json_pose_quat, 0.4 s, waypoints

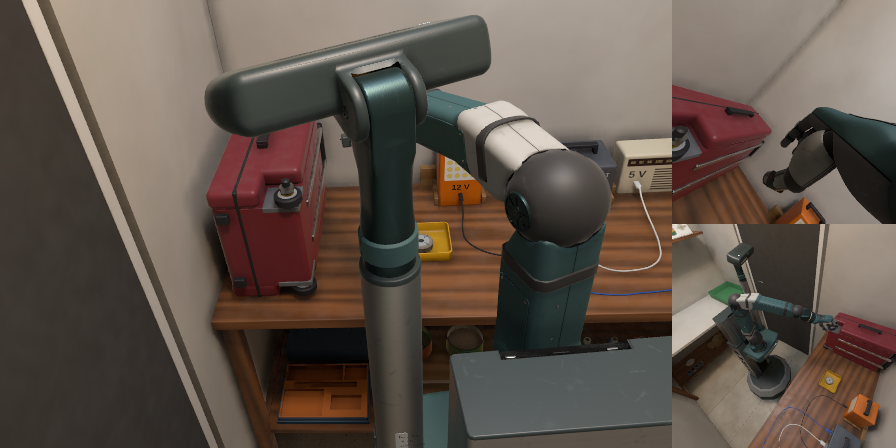R 562 193 1108, 46 16 -87, 83 29 48, 28, tips 15 17 125, 15 77 125, 6 43 74. Base. Camera -428 194 1643, 79 4 -61, -2 -99 -10
{"arm": {"position": [0.562, 0.193, 1.108], "rotation": [0.144, 0.560, 0.790, 0.205], "gripper": 0.028, "thumb": [0.015, 0.017, 0.125], "index": [0.015, 0.077, 0.125], "middle": [0.006, 0.043, 0.074]}, "base": [0.000, 0.000, 0.000]}

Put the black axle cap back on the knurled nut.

{"arm": {"position": [0.563, 0.188, 1.109], "rotation": [0.152, 0.560, 0.787, 0.210], "middle": [0.006, 0.044, 0.074]}}
